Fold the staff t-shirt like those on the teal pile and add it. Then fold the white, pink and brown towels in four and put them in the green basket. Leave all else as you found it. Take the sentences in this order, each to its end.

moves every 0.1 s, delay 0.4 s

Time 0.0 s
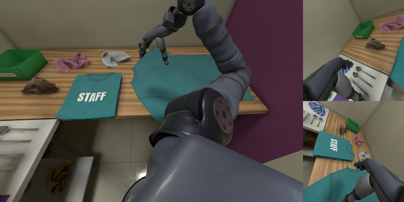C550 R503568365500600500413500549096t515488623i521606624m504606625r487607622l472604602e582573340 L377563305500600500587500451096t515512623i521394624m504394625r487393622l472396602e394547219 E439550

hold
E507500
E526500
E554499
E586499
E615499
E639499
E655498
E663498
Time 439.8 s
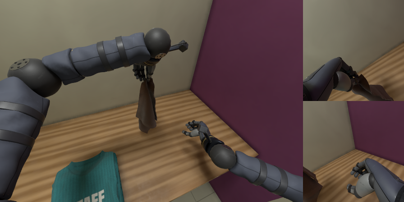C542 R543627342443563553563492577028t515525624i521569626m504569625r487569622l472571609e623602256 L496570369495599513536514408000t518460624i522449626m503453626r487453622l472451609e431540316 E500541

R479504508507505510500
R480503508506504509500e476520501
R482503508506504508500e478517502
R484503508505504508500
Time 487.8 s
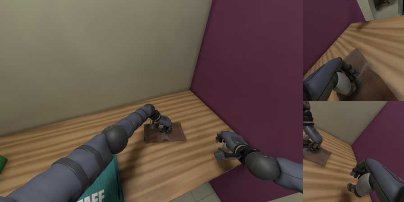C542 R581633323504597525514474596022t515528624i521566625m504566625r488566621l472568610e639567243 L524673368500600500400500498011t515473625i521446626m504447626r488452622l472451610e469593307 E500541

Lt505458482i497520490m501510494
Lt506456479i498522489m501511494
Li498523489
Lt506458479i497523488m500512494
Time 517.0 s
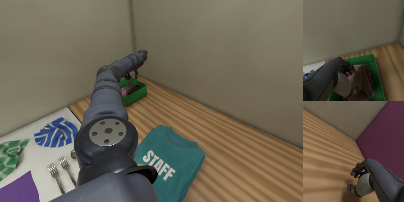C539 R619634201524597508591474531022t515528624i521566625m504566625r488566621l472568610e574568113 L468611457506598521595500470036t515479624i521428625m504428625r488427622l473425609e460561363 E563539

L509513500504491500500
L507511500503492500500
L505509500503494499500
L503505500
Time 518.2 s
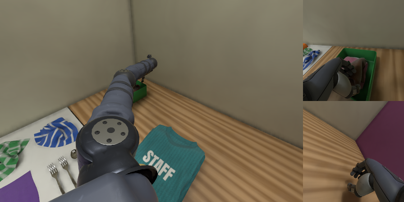C539 R619634201524597508591474531022t515528624i521566625m504566625r488566621l472568610e574568113 L476619457501594534600500498036t515479624i521428625m504428625r488427622l473425609e472565365 E563539

L500506502
L500506502501500500500
L499506501
L499506501
L499506501
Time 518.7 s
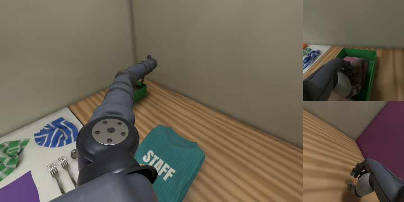C539 R619634201524597508591474531022t515528624i521566625m504566625r488566621l472568610e574568113 L476621458501594534600500498036t515479624i521428625m504428625r488427622l473425609e474566365 E563539

L500506500
L501506500
L501506500
L500506500
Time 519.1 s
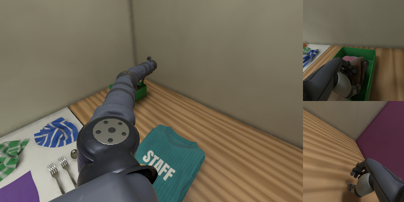C539 R619634201524597508591474531022t515528624i521566625m504566625r488566621l472568610e574568113 L475623458501594534600500498036t515479624i521428625m504428625r488427622l473425609e476568365 E563539

L499506500
L499506500
L500506500
L500506500
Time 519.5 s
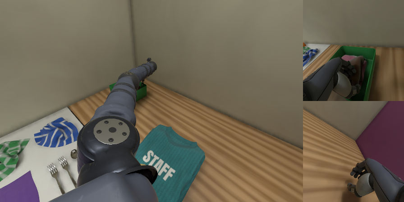C539 R619634201524597508591474531022t515528624i521566625m504566625r488566621l472568610e574568113 L476626458501594534600500498036t515479624i521428625m504428625r488427622l473425609e477569365 E563539

L500507500
L500506500
L500505500
L500504500
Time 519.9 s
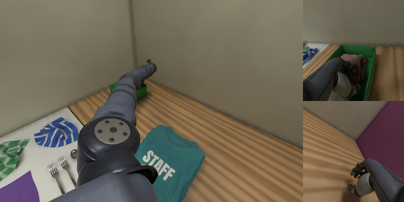C539 R619634201524597508591474531022t515528624i521566625m504566625r488566621l472568610e574568113 L475628458501594534600500498036t515479624i521428625m504428625r488427622l473425609e478570365 E563539

hold
Lm500499501r499500500
hold
hold
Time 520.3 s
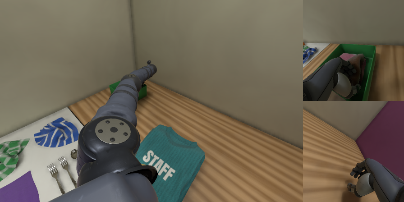C539 R619634201524597508591474531022t515528624i521566625m504566625r488566621l472568610e574568113 L475630459500594534600500498036t515479624i521428625m504428625r488427622l473425609e479571365 E563539

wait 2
Lr500499500
L500502500
L499503500
L499504500
L499505500m499500499
L500505501
L500504501
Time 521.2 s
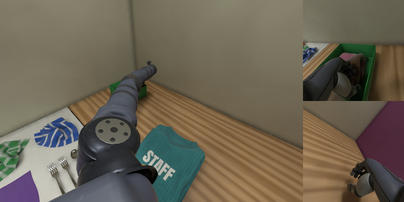C539 R619634201524597508591474531022t515528624i521566625m504566625r488566621l472568610e574568113 L475631458500594534600500498036t515479624i521428625m504428626r487427621l473425609e479571365 E563539

L500504500r500499501
L500505500
Lm501499501
hold
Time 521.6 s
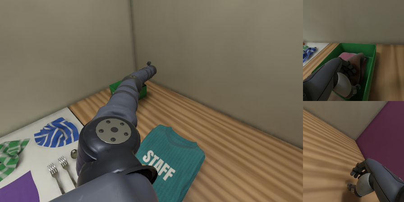C539 R619634201524597508591474531022t515528624i521566625m504566625r488566621l472568610e574568113 L475632459500594534600500498036t515479624i521428625m503428625r487427621l473425609e480572365 E563539

hold
hold
hold
hold
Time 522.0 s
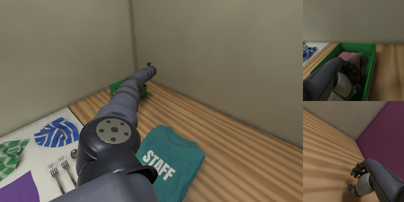C539 R619634201524597508591474531022t515528624i521566625m504566625r488566621l472568610e574568113 L475633459500594534600501498036t515479624i521428625m504428625r488427622l473425609e481572365 E563539

hold
hold
hold
hold
Lr499500500
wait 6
Lr500500499
hold
hold
Lr500500501
L500503500t500497500i500504500m500503500r500502501l500503500
Lt500496500i500505500m500505500r500504501l500505500
Lt500496500i500505500m500505500r500505500l500505500
Lt500496500i500505500m500505500r500505500l500505500
Lt500497500i500505500m500505500r500505500l500505500
Lt500497500i500505500m500505500r500505500l500505500
Lt500497500i500506500m500505500r500504500l500505500
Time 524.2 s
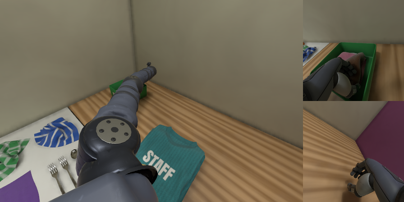C539 R619634201524597508591474531022t515528624i521566625m504566625r488566621l472568610e574568113 L475633459500594534600501498028t515475624i521432625m504432625r488431622l473430609e480572365 E563539

Lt500496500i500506500m500505500r499504500l500505500
Lt500496500i500506500m500505500r499504500l500505500
Lt500496500i500506500m500505500r500504500l500505500
Lt500496500i500506500m500505500r500504500l500505500
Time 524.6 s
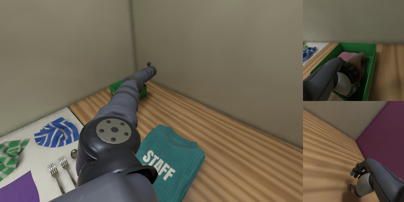C539 R619634201524597508591474531022t515528624i521566625m504566625r488566621l472568610e574568113 L475633459500594534600501498019t515472624i521438626m504438625r488437621l472436609e480572365 E563539

Lt500496500i500506499m500505500r500504500l500505500
Lt500496500i500506499m500505500r500504500l500505500
Lt499496500i500506499m500505500r500504500l500505500
Lt499496500m500505500r500504500l500505500
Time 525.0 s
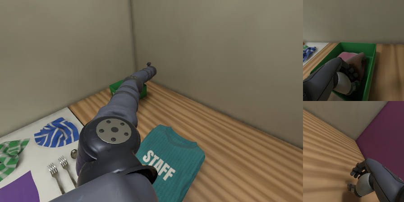C539 R619634201524597508591474531022t515528624i521566625m504566625r488566621l472568610e574568113 L475633459500594534600500498008t515467624i521446626m504444625r488442621l472442609e480572365 E563539

Lt500495500m500505500r500504500l500505500
Lt500495500r500504501
Lt500494500r500504501
Lt500492500r500504500
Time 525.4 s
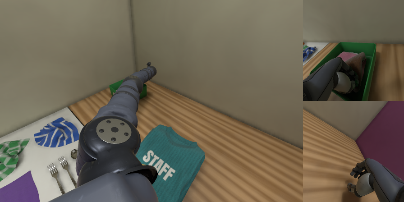C539 R619634201524597508591474531022t515528624i521566625m504566625r488566621l472568610e574568113 L475633458500594534600500498000t515464624i521451625m504449625r488446621l472447609e480572365 E563539

Lt501491499
Lt501491498i500502499m500501499
Lt502480493i499509496m500505497
Lt504466485i498517492m501509495
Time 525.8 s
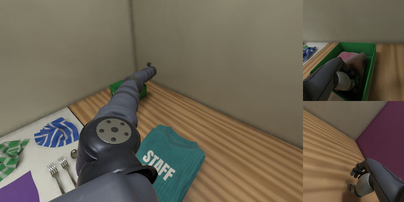C539 R619634201524597508591474531022t515528624i521566625m504566625r488566621l472568610e574568113 L475633458500594534600500498000t514462626i521452625m504453626r488452622l472451609e480572365 E563539

Lt506455475i497522488m501512493
Li497522488
hold
Lt507460477
hold
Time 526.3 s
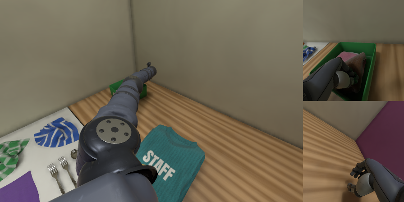C539 R619634201524597508591474531022t515528624i521566625m504566625r488566621l472568610e574568113 L475633458500594534600500498000t514457625i521451625m506452626r488453621l472452609e480572365 E563539

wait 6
L500497500t507461478
L500493500t505470484i498516492m500507495r499496501l499496500
L499490500500499500500t503495496i500498500m499491501r499489501l499489501
L500489500t502516500i501484500m500483500r500480501l500479500
L500488500t502519500i500484500m500485500l501484500
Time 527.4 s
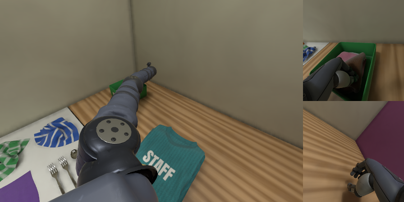C539 R619634201524597508591474531022t515528624i521566625m504566625r488566621l472568610e574568113 L475633458500594534600500498000t514454625i522451625m505452626r488453621l472452609e480572365 E563539

L500488500t501520501i500486500m500487499r502488499
L501489499500500502500i499492500m500492500r501489498l501494499
L502490499500499504500r500495499
L502491500500499505500m500498500r499498500l500497500
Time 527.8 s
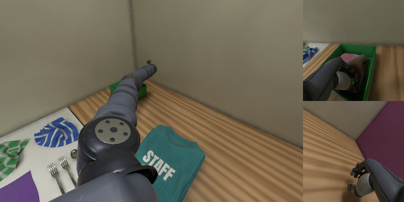C539 R619634201524597508591474531022t515528624i521566625m504566625r488566621l472568610e574568113 L475628458500594534600500499011t515464624i522439626m504438626r487437622l472434610e478570365 E563539

L503492499500500505500r499502501
L503493499501500505500
L502495499501499504500
L502497499500500503500
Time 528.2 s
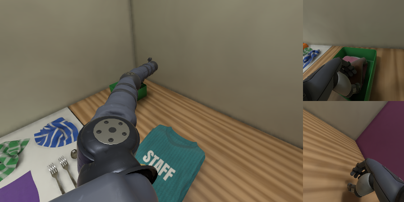C539 R619634201524597508591474531022t515528624i521566625m504566625r488566621l472568610e574568113 L476623458495594534600505500030t515475624i521431626m504431625r488429621l472428609e479568365 E563539

L502498499500500503500
L501499500
hold
L500500500
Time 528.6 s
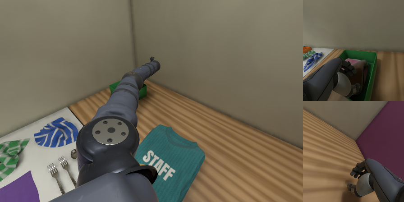C539 R619634201524597508591474531022t515528624i521566625m504566625r488566621l472568610e574568113 L477621458490593535599511500030t515476624i521431626m504431625r487430622l472428609e481568365 E563539

hold
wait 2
L500501500499501500500
L499501500498502500500
L499502500497503499500
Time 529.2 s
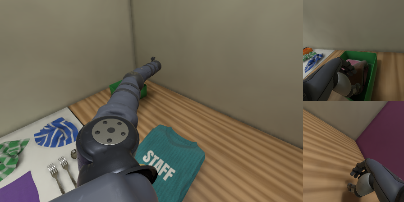C539 R619634201524597508591474531022t515528624i521566625m504566625r488566621l472568610e574568113 L477620458488593535599513500030t515476624i521431626m504431625r487430622l472428609e481568365 E563539

L498503500496504499500
L498504500496504499500
L498505500496504499500
L499507501496505499500
L499508501496505499500
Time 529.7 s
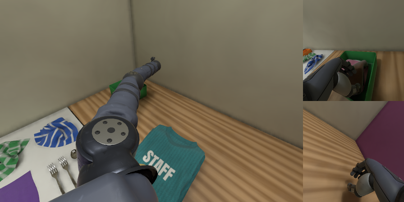C539 R619634201524597508591474531022t515528624i521566625m504566625r488566621l472568610e574568113 L476621458490594532599512496030t515476624i521431626m504431625r487430622l472428609e481568365 E563539

L499509500495505499500
L499510500495505499500
L500511500496504499500
L500511501497503499500
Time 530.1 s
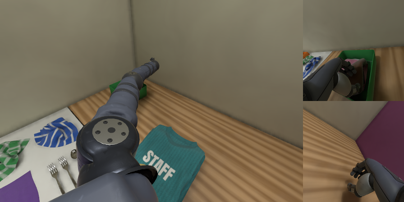C539 R619634201524597508591474531022t515528624i521566625m504566625r488566621l472568610e574568113 L476623458493596527599510489030t515476624i521431626m504431625r487430622l472428609e481568365 E563539

L500511501498502499500
L500511500
L500511499
L499509499
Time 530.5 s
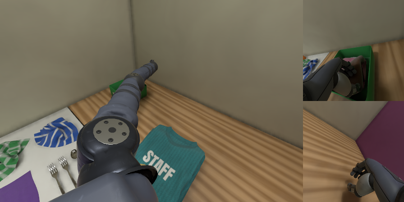C539 R619634201524597508591474531022t515528624i521566625m504566625r488566621l472568610e574568113 L476627458496598521598508482030t515476624i521431626m504431625r487430622l472428609e483570365 E563539

L500506500
hold
hold
hold
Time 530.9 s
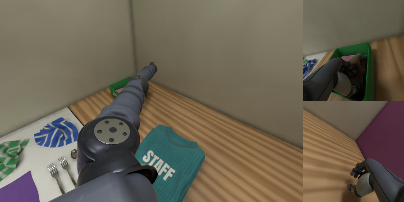C539 R619634201524597508591474531022t515528624i521566625m504566625r488566621l472568610e574568113 L476632457497598520598507481030t515476624i521431626m504431625r487430622l472428609e488573364 E563539

hold
L498501501
L497501501m501500501r501500500
L496501500e495500502
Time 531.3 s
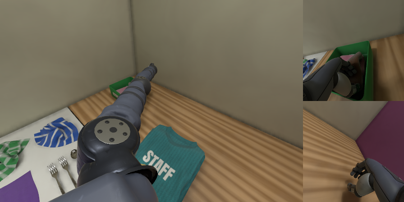C539 R619634201524597508591474531022t515528624i521566625m504566625r488566621l472568610e574568113 L476633458497598520598507480030t515476624i521431626m504431625r487430622l472428609e489573364 E563539

L494501500e487499502
L492500500r500499500e485499502
L492501500e487499502
L492501501
L493500501m499498500r499498501
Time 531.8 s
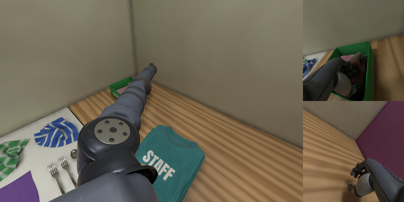C539 R619634201524597508591474531022t515528624i521566625m504566625r488566621l472568610e574568113 L475633458497598520598507481030t515476624i521431626m504431626r488431621l472428609e489573364 E563539

L492500500m499497500r499497501
L490500500r499497501
L491501500
L492501500m500497501r499497501
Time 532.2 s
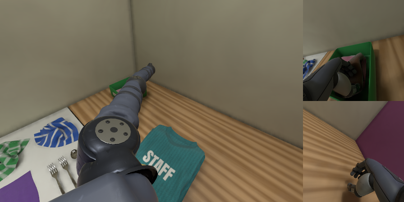C539 R619634201524597508591474531022t515528624i521566625m504566625r488566621l472568610e574568113 L472632458497598520598507481029t515476624i521431626m505432625r488432621l472428609e483572365 E563539

L493501500r499497501
L493501500m500496501
L494501500
L495501501r500497500
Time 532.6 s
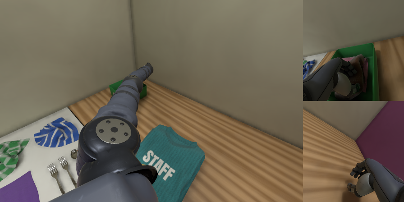C539 R619634201524597508591474531022t515528624i521566625m504566625r488566621l472568610e574568113 L469632458497598520598507481029t515476624i521431626m504432625r488431621l472428609e480572365 E563539

Li501499500
hold
L499502500
L499502500m500498501
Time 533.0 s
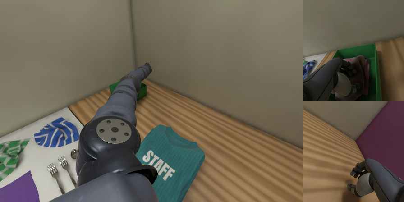C539 R619634201524597508591474531022t515528624i521566625m504566625r488566621l472568610e574568113 L466632458497598520598507481030t515476624i521431626m504430625r487430622l472428609e477571365 E563539

hold
Lr501499501
Li499499499
Lm500499500
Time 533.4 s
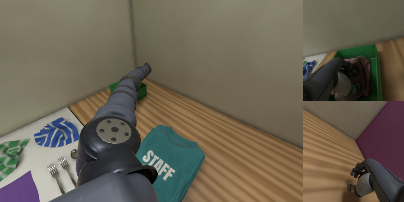C539 R619634201524597508591474531022t515528624i521566625m504566625r488566621l472568610e574568113 L466632458497598520598507481030t515476624i522431625m504430625r487429621l472428609e477571365 E563539

L499502500501500501500r500499500
L501503500502499504500
L502504500504498507500t500496499m500501500r499504500l500504500
L503505500505498509500t501492498i500501500m500502499
L503505499504498509500t501487497i500504500m500503499r500504500
L502504500502499505500
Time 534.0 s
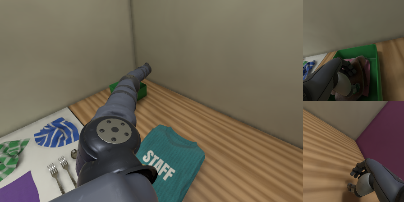C539 R619634201524597508591474531022t515528624i521566625m504566625r488566621l472568610e574568113 L466632458496598521598508481030t515476624i521431624m504431625r488430622l472428609e477572365 E563539

L502504500501500502500i500503500m500502500l500501500
Lt499499500i500501500r500503500l500502500
Lt499503501r500504500l500503500
Lt499504502i500499501m500501501
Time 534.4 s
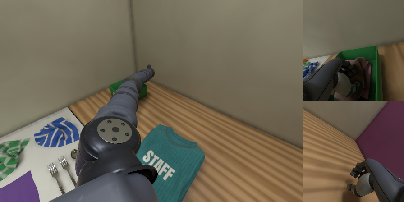C539 R619634201524597508591474531022t515528624i521566625m504566625r488566621l472568610e574568113 L467633458483595526597521485019t516467622i521433624m504433624r487432622l472432609e481574364 E563539

L501504501t499504502i500498501
L501506501t499503501r500503499l500501500
Li500499500m500501500r500504499l500502500
hold
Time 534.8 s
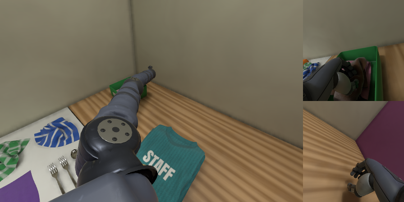C539 R619634201524597508591474531022t515528624i521566625m504566625r488566621l472568610e574568113 L467633458482595526596522485016t516465622i521435624m504434624r487434622l472434609e481574364 E563539

hold
L502504500
Lt500502501
hold
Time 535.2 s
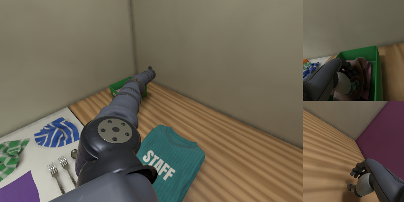C539 R619634201524597508591474531022t515528624i521566625m504566625r488566621l472568610e574568113 L466634458482595526596522485019t515468623i521434625m504435625r487436622l472436609e482575364 E563539

L502504501
hold
Lr500503500l500501500
hold
hold
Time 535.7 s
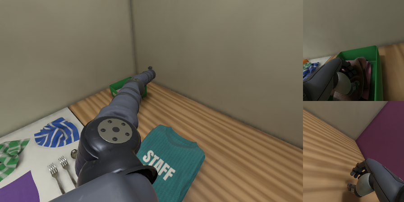C539 R619634201524597508591474531022t515528624i521566625m504566625r488566621l472568610e574568113 L466634458482595526596523485020t516469624i521434625m504435625r487436622l472437609e482575364 E563539

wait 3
Lt500492498i500504500m500502500
L501504500t502479492i500510497m500506498
Lt504467485i500517494m500510497r500503499
L501504501t504469484i499517493m500511496r500504499l500501500
Lt503475487i499514495
Lt503475486i499515494r500504500l500502500
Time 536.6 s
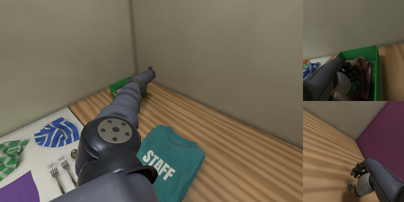C539 R619634201524597508591474531022t515528624i521566625m504566625r488566621l472568610e574568113 L466634458482595526596523485015t516466623i521436625m504436625r487437622l472437609e482575364 E563539

L502504501t503475486i500517494m501510497l500502500
L501504501t504474486r500504500l500502500
L501504501t504474485m501511496r500504499l500502500
Lt503473485i500519493m500511496r500505499l500502500
